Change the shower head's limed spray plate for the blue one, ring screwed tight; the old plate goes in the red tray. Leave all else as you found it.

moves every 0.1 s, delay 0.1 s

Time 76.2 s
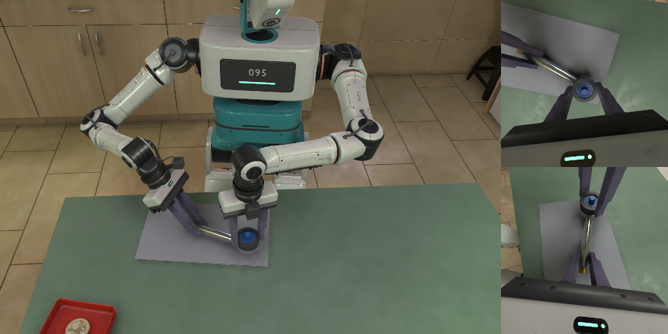C543 R470726433553582480464500407023e391695503 L501720420501600500599499511059e569661451

L499500499500554501500
L499500499500554501500
L499500500500555502500
L499500500500555502500
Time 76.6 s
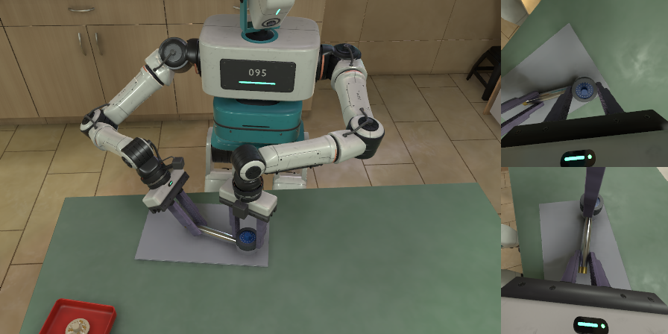C543 R470726433553582480463501407023e391695503 L502720420501600500576499435059e569660451

L499500500501555501500
L499500500501555501500
L499500500501555501500
L499500501501555501500
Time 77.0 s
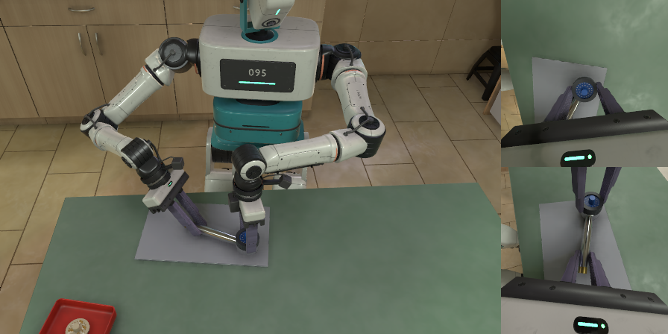C543 R470726433553582480463501407023e391695503 L502720420501600499503499400059e569659451

L499500501501555501500
L499500501501555501500
L499500501501555500500
L499500501501555500500
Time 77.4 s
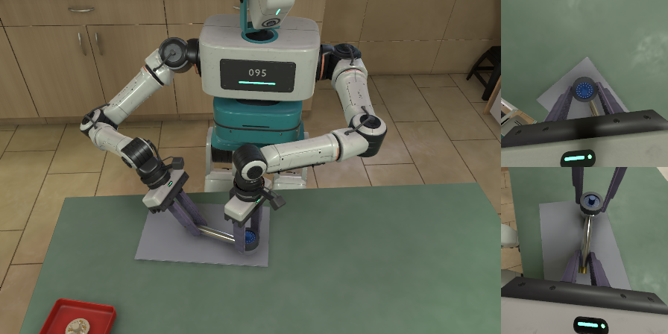C543 R470726433553582480463501407023e391695503 L501720420500600499429499430059e570658451

L499500501501555500500
L500500501500555500500
L500500501500555500500
L500500501500555500500
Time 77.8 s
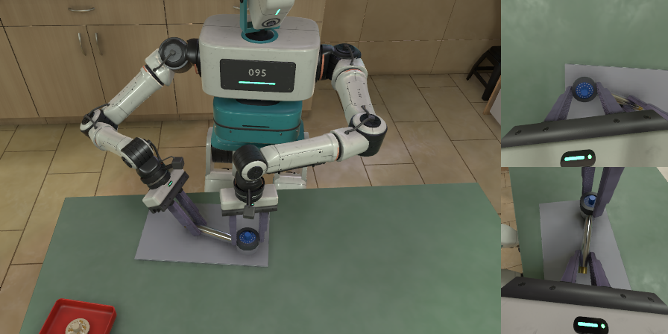C543 R470726433553582480464501407023e391695503 L501720420500600500400500505059e570657451

L500500501500554500500
L500500500500547500500
L500500500500537500510
L500500500500521500500
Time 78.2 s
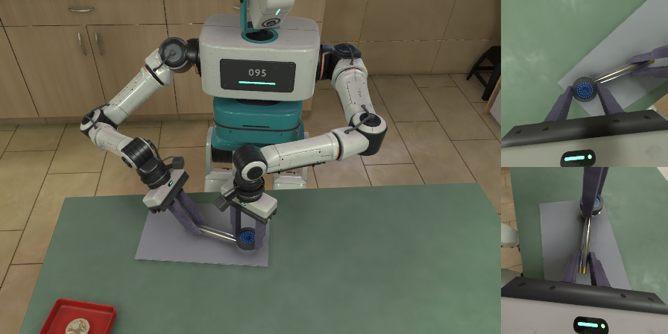C543 R470726433553582480464501407023e391695503 L501720420500600500427500568059e570657451

L500500500500507500500
hold
L500500500500498500500
L500500500500486500500
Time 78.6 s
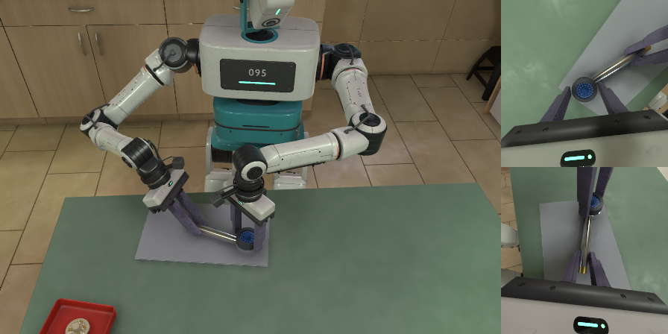C543 R470726433553582480464501407023e391695503 L501720420500600500431500572069e569657451

L500500500500472500500
L500500500500459500500
L501500500500452500500
L501500500500449500500
